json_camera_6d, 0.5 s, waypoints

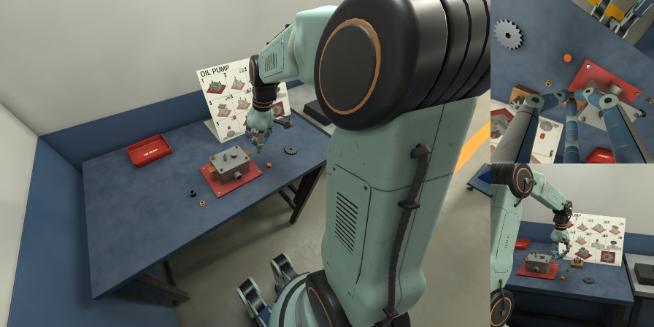R 48 -72 645, -1 66 75, -85 39 -36, 8, tips 0 -12 146, 10 6 146, -11 5 147. Camera 554, 0 -65 -76
{"arm": {"position": [0.048, -0.072, 0.645], "rotation": [0.527, 0.644, -0.554, -0.850, 0.388, -0.356], "gripper": 0.008, "thumb": [0.000, -0.012, 0.146], "index": [0.010, 0.006, 0.146], "middle": [-0.011, 0.005, 0.147]}}

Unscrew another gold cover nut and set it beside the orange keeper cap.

{"arm": {"position": [0.073, -0.049, 0.706], "rotation": [-0.466, 0.667, -0.581, -0.885, -0.360, 0.296], "gripper": 0.000, "thumb": [0.000, -0.003, 0.142], "index": [0.001, 0.000, 0.140], "middle": [0.000, -0.001, 0.141]}}
